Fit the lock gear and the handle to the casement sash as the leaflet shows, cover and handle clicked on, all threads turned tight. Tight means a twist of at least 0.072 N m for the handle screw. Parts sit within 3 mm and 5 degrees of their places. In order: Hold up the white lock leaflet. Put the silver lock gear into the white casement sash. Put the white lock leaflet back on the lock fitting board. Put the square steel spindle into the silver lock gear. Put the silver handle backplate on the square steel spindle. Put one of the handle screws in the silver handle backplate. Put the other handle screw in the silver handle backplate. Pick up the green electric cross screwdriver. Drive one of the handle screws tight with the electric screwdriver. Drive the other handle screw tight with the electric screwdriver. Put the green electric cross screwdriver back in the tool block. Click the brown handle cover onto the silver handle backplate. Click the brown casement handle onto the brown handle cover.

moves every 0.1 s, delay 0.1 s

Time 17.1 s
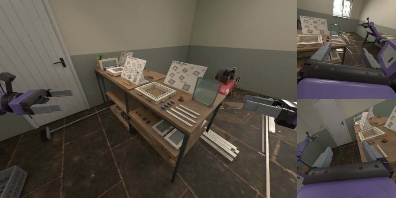C533 R589552326427507568568521571094e633601224 L422554332596507526526502404094e367584241 E502532

hold
R500498500 L500498500
R500493500e500493500 L500493500e500493500
R500486500e500486500 L500486500e500486500
R500479499e500479500 L500479500e500479500
R500473499e501475501 L500473499e500476501
R500472500e501474502 L500472500e500475501
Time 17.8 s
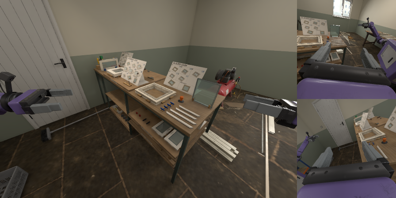C533 R589552326427507568568521571094e633601224 L422553332596507526526502404094e367584241 E502532

R500474500e500476501 L500474500e500476501
R500475500e500476500 L500475500e500475500
R500475500e500475500 L500475500e500475500
R500477500e500476500 L500478500e500476499
R500478500e500477500 L500478500e500477500
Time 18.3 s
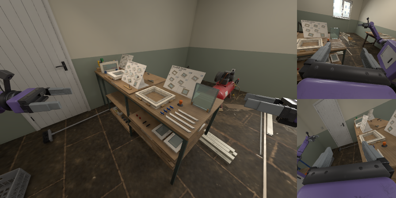C533 R588550326427507568568521571094e633599224 L422552332596507526526502403094e367582241 E502532

R500478500e500478500 L500477500e500478500
R500478500e500479500 L500478500e500479500
R500479500e500479500 L500479500e500479500
R500479500e500478500 L500479500e500479500
R500479500e500479500 L500478500e500479500
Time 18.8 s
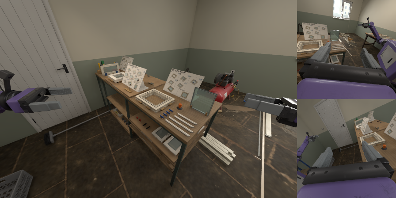C533 R588550326427507568568521571094e633600224 L422552332596507526526502404094e367583241 E502532

R500479500e500479500 L500479500e500479500
R500480500e499480499 L500481500e500480499
R500484500e499481497 L500485500e500481498
R500491500 L500490499e500487498
hold
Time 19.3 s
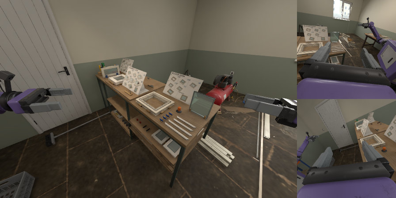C533 R588552326427507568568521571094e633600223 L422553332596507526526502404094e367584241 E502532

R500499500
hold
hold
hold
hold
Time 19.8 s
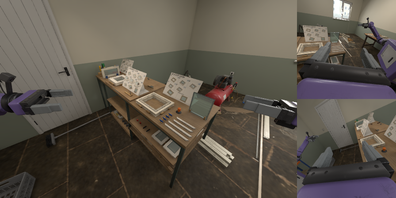C533 R588552326427507568568521571094e633601223 L422554332596507526526502404094e367584240 E502532

L500500500 B502500503
B507500508
B514500517
B520500525
B527501533
